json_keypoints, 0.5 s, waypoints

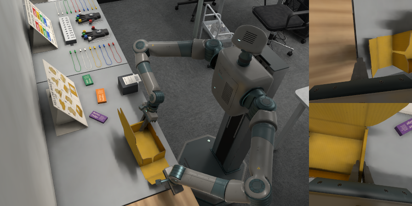R 561 -125 18, 38 3 -92, 7 -100 0, 12. L 561 287 33, 2 -25 -97, 7 -96 26, 0. Base. Camera 916 844 1427, -27 -60 -75, -93 37 4
{"right": {"points": [515.7, -129.2, 129.0, 560.2, -109.4, 18.2, 562.6, -141.2, 18.1]}, "left": {"points": [558.6, 317.8, 148.7, 561.8, 277.7, 35.3, 560.3, 297.0, 30.2]}, "base": [0.0, 0.0, 0.000]}

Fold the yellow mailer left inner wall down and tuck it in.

{"right": {"points": [517.1, -130.0, 120.2, 560.8, -110.9, 8.9, 563.1, -142.9, 9.0]}, "left": {"points": [564.8, 289.0, 131.8, 568.5, 236.4, 23.6, 567.2, 255.0, 16.3]}}
